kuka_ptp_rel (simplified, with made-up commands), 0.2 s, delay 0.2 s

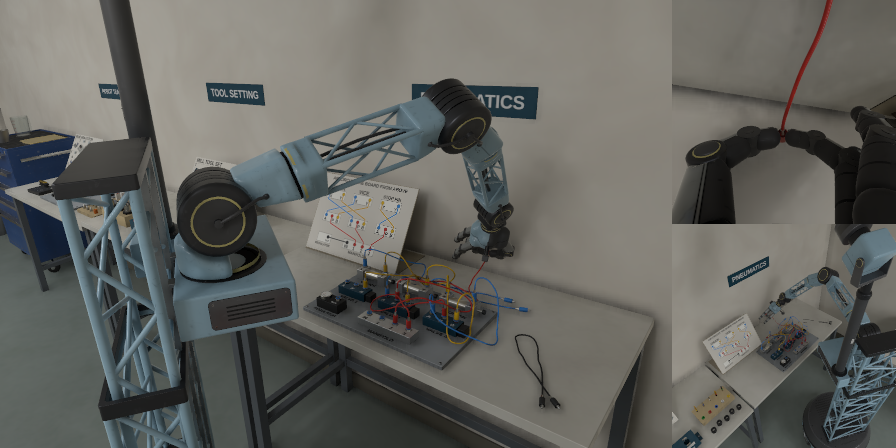R joints -1 73 31 75 -1 11 -133, 885 411 85, 30 52 -80, -77 62 12, 5, tips 0 -17 158, 30 95 176, 0 12 161, -30 103 173. Torso joints 662. Camera 58 -880 795, 23 90 -37, 96 -27 -6

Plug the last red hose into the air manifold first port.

PTP_REL {A1 -0.01, A2 -2.44, A3 -2.69, A4 3.82, A5 3.11, A6 -6.36, A7 4.71}
GRIP(0.0)
SET_thumb({thumb_x 0.0, thumb_y 1.2, thumb_z -1.9})
SET_middle({middle_x 0.0, middle_y -3.0, middle_z -2.0})
SET_ring({ring_x 0.0, ring_y -1.7, ring_z 1.3})
